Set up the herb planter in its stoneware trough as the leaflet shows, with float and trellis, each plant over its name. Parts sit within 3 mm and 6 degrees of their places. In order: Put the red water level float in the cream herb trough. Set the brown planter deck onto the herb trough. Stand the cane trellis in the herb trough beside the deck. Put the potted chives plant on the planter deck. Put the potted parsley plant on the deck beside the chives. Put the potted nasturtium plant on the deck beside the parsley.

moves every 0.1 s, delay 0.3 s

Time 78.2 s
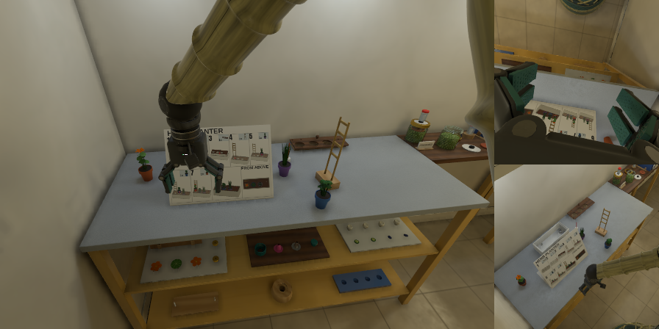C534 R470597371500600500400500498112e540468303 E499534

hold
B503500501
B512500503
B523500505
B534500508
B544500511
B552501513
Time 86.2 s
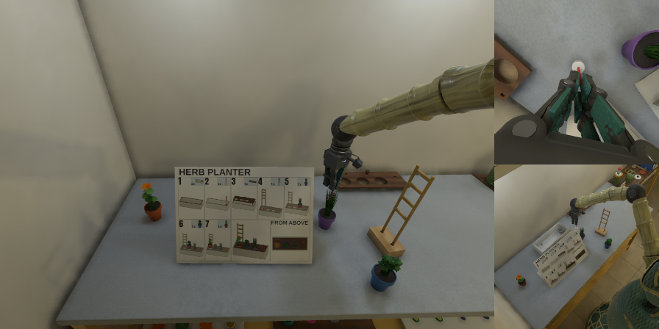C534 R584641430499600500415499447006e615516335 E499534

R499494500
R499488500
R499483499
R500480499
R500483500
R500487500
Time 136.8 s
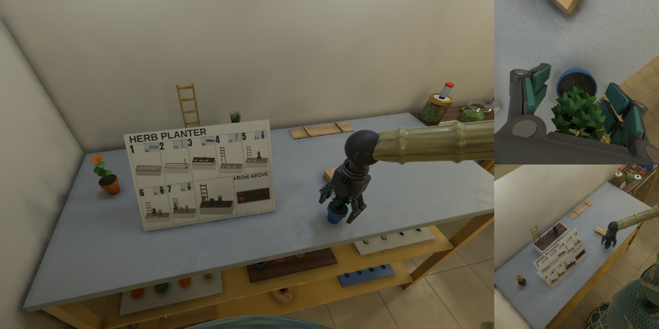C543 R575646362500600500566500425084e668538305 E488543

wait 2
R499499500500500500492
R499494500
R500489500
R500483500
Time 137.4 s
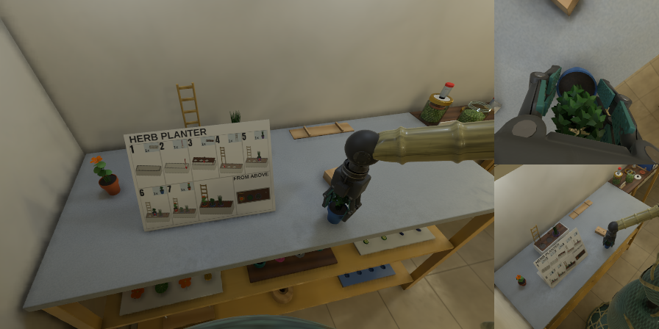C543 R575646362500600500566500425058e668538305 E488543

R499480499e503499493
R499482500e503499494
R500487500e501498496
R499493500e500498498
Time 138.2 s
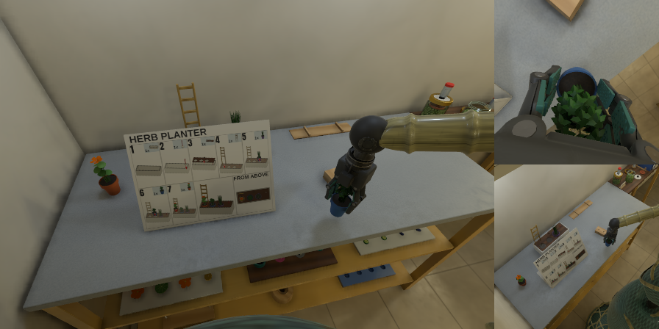C543 R575636362500600500566500425057e670537301 E488543

E532500
E562500
E584500
E586500
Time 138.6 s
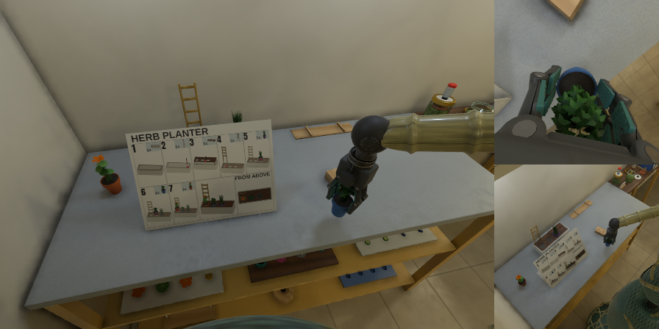C543 R577636361500600500565500424057e671537298 E489543

E565500
hold
hold
hold
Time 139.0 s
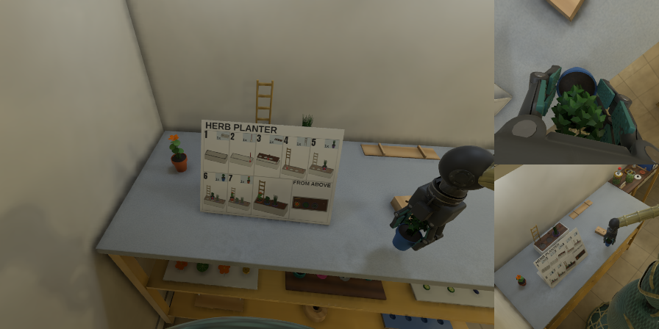C543 R612636335500600500540500408057e684537247 E506543

hold
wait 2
R500498500
R499492501
R499484504
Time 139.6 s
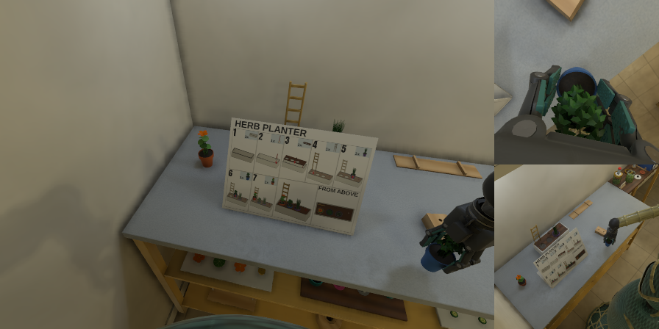C543 R624636320500600500528500404057e684537224 E513543

R498476512
R497470522e492477517
R495468532e489472526
R495468539e485468532
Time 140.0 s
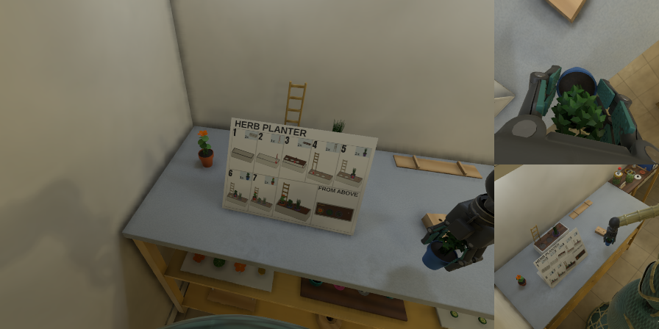C543 R624632321500600500528500404057e684535224 E513543

R495469542e482468535
R494470544e482472535
R493472545e482477536
R493474545e482480535
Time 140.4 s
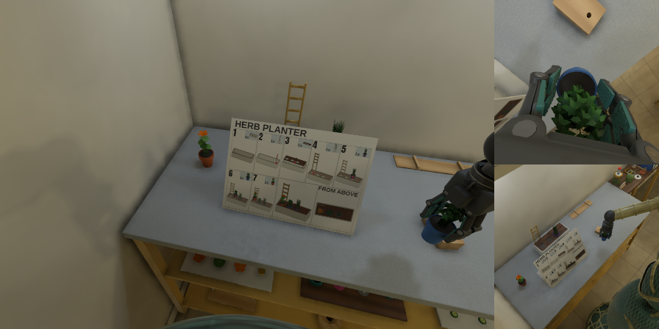C543 R623619334500600500528500404057e679523235 E513543

R493474545e481482535
R493474546e480484535
R491475546e478485535
R488476545501500499500e477487536
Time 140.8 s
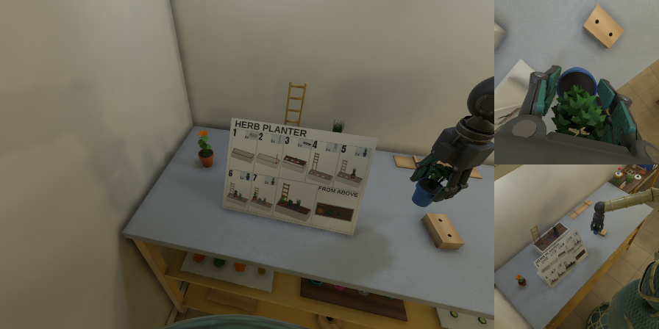C543 R620607354500600499528499404057e671512251 E513543

R485477545e476489536
R481479545e475491537
R476483543
R470487540
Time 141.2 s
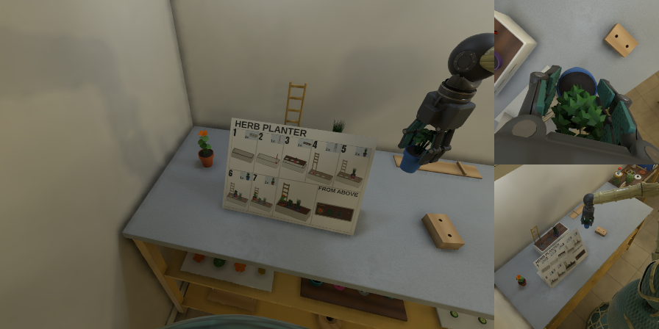C543 R616596374500600499528499404057e661505267 E513543

R463492536
R458496531
R456502527e472500533
R454507524e473503532
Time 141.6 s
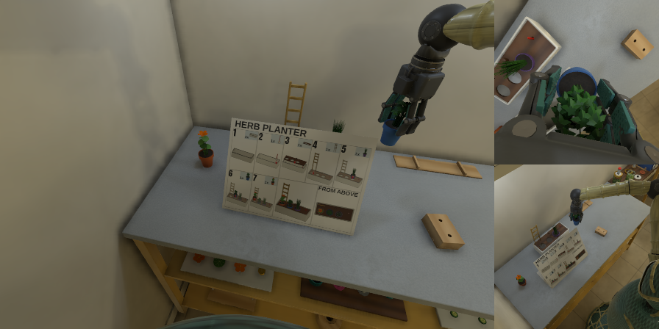C543 R606588393500600499528499404057e649501284 E513543

R455512522e471504531
R455516522e470506531
R459519523
R465524525
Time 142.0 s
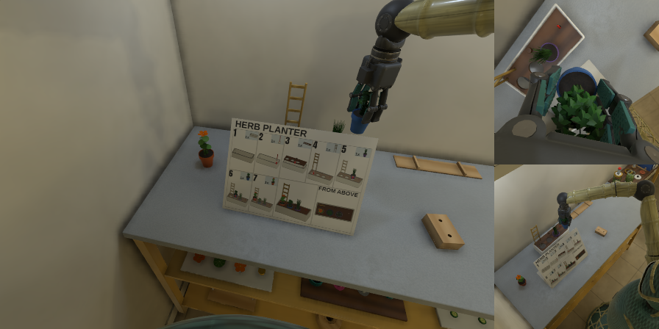C543 R586589406500600500528500404057e635501300 E513543

R475529528501499500500
R484532531
R493533530
R499532525e491528522
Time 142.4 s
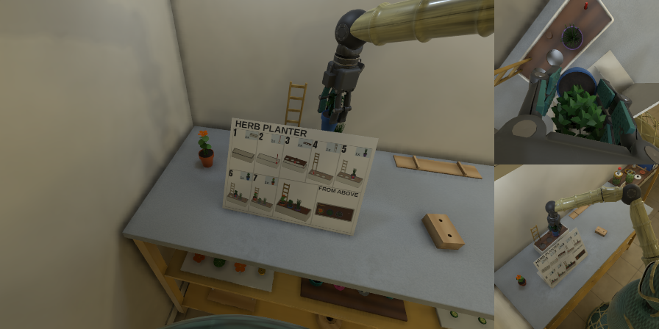C543 R569597416500600499528499404057e622504314 E513543

R503528516e497523515
R504524508
R502520502
R500515500
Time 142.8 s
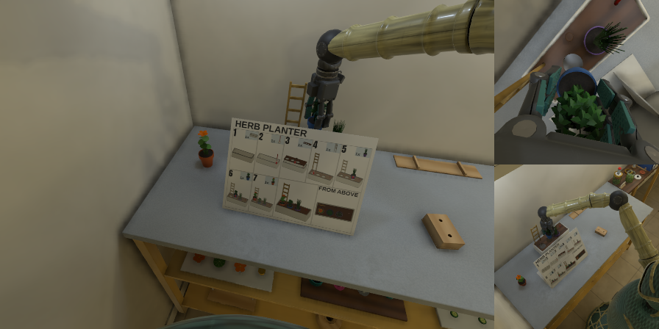C543 R564611429500600500529499404057e614516326 E513543

R500508500500500500500
R501503500
hold
hold
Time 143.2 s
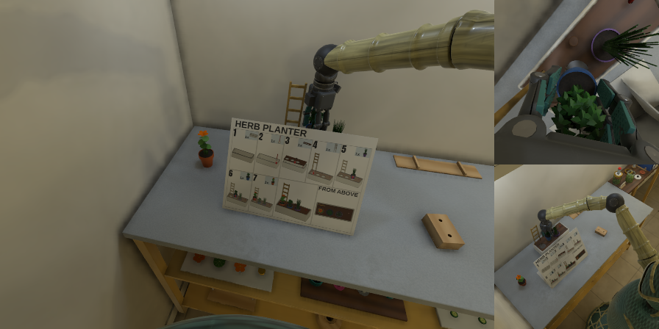C543 R564621431500600500529500404057e613521329 E513543

R500505500
R501511500
R501516500
R500518500
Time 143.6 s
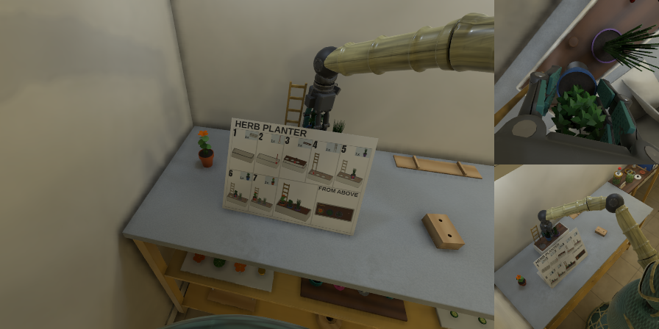C543 R565622431500600500529500404057e613521329 E513543

R500519499
R499518499
R499514500
R500510500e502507502
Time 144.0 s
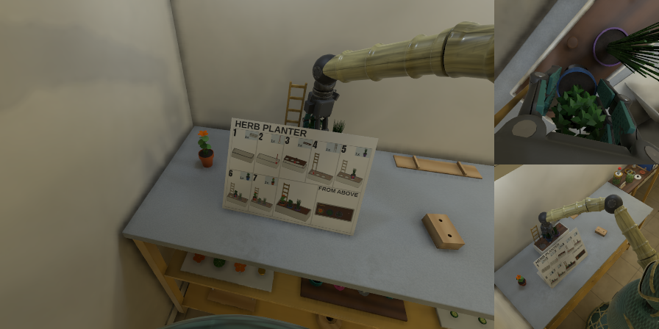C543 R565628431500600500529500404057e613524331 E513543

R500507500e503507501
R500506500
R499504500
hold
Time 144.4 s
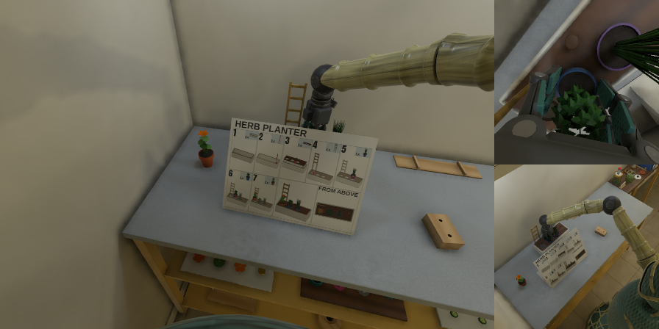C543 R565635431500600500529500404057e613527332 E513543

hold
hold
R500499500500501500510
R500499500500501500509
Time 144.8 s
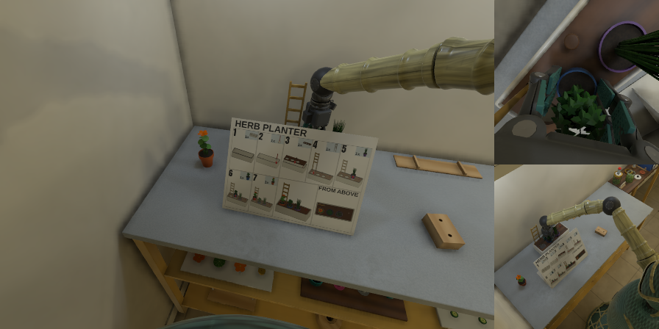C543 R565636431500600500529500404057e613529332 E513543

R500500499500500500500
R500500499
hold
hold
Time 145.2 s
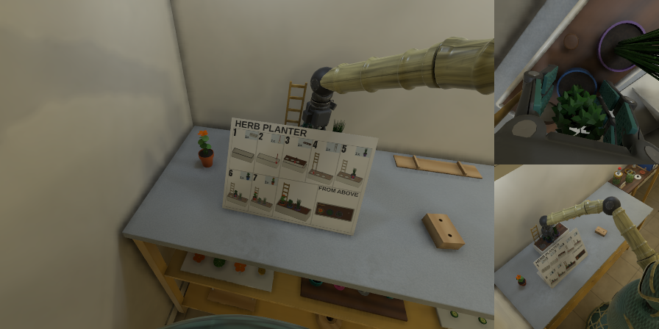C543 R565636431500600500528500404067e613528332 E513543

R499492500
R500483500
R500474500
R499468500
R499465500
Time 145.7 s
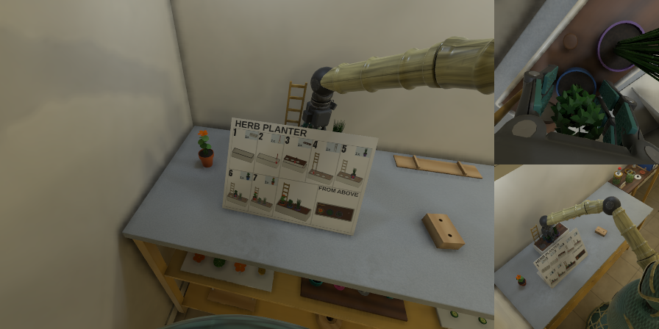C543 R565635431500600500529500404067e613528332 E513543

R500466499e503486492
R501471497500499500500
R501478494500498499500
R498482486501495497500
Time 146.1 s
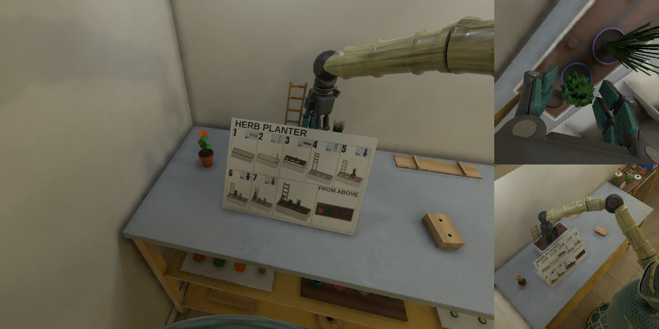C543 R565622431500600500529500404067e613521329 E513543

R494485479502492495506
R488488478502489494500
R482493481502488493517
R473498489503488493500e484487500
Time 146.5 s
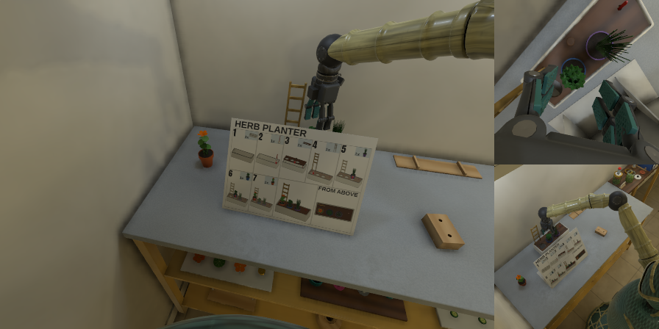C543 R565613429501600501531501405067e614515325 E513543

R464500496503488494500e477492506
R455502503503487494500e468496512
R449503508504487494500e462498515
R447503511504488495500e459501516
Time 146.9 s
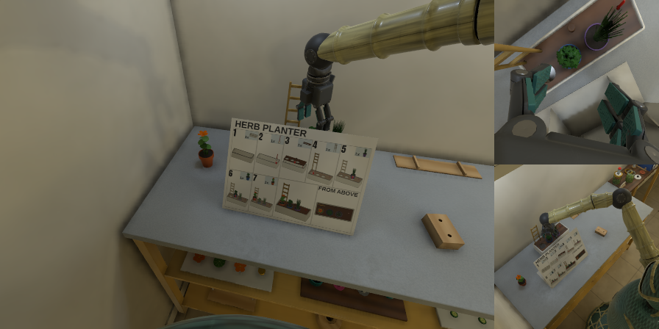C543 R557609420511599507549501413084e610506322 E513543

R448503513504489496500e459503515
R448502513504489497500e460504514
R448500513504488497500e460505513
R448498512504488497500e461505510
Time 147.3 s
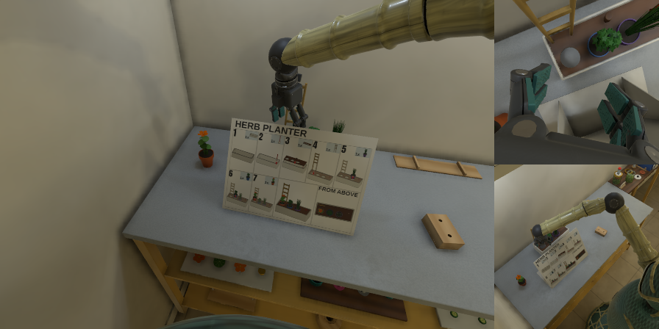C543 R536610423517597515564500423084e595505328 E513543

R447497510504489497500e462505509
R447497508505488497500e462504507
R447497505505488497500e463503504
R447498499505487497500e465501502
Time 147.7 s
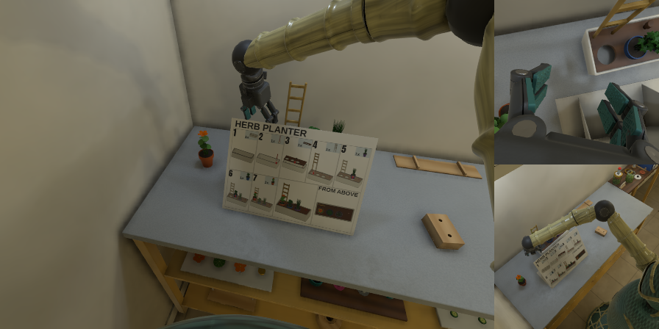C543 R513610429519595523577500436084e577507333 E513543

R447500493506487498500e467497499
R450504485507488498500e469494496
R454509478507488498500
R460514476507489498500
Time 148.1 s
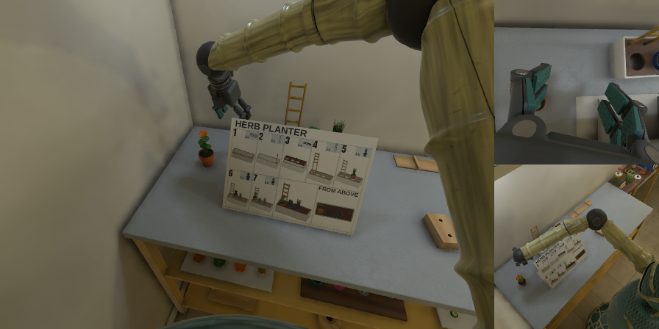C543 R493609431519593531586500449084e561509336 E513543

R468518476506491498500
R478521482505493498500e481500497
R486521490504495499500e494511505
R494520498e505518511
